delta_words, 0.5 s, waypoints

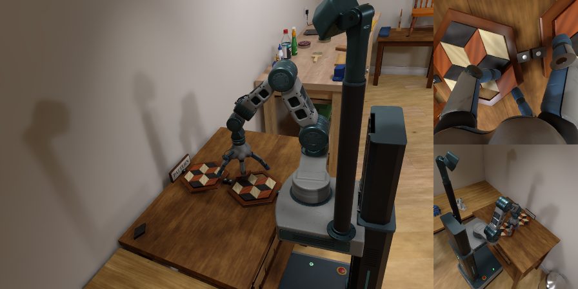R -20 915 1142, 0 100 -8, -2 8 100, 39, tips 0 -27 157, 113 0 146, 0 31 158, -113 0 146. Base. Camera 968, -9 54 84, 99 16 0

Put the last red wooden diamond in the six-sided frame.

R right 2 down 10 near 4 close 15t500503499i500500500m500496498r500500500 B500500500
